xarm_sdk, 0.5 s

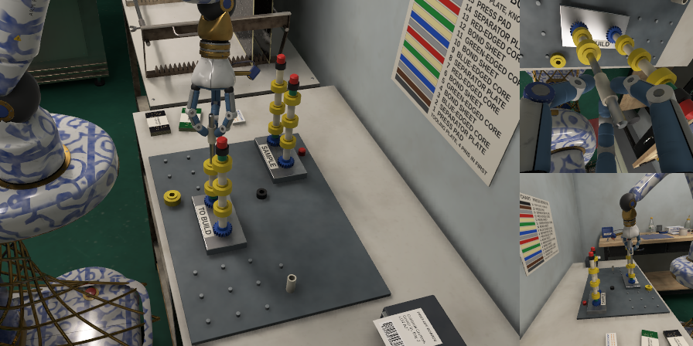R 434 -38 250, -11 -35 -93, -26 -89 37, 19, tips 0 -23 146, 13 6 145, -14 7 145. Base. Camera 313 -898 913, 19 72 -67, 97 -22 4
arm.set_servo_cartesian([433.7, -38.5, 249.6, 158.6, 0.2, -16.4])
arm.set_gripper_position(115)
arm.move_thumb(0.0, -23.2, 145.9)
arm.move_index(13.1, 6.1, 145.4)
arm.move_middle(-13.5, 7.2, 145.3)
base.move(0.0, 0.0, 0.0)

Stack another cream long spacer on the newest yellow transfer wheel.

arm.set_servo_cartesian([434.3, -36.5, 191.9, 149.0, 0.1, -16.1])
arm.set_gripper_position(26)
arm.move_thumb(0.0, -23.4, 146.0)
arm.move_index(5.1, 3.4, 141.7)
arm.move_middle(-5.5, 3.9, 141.7)
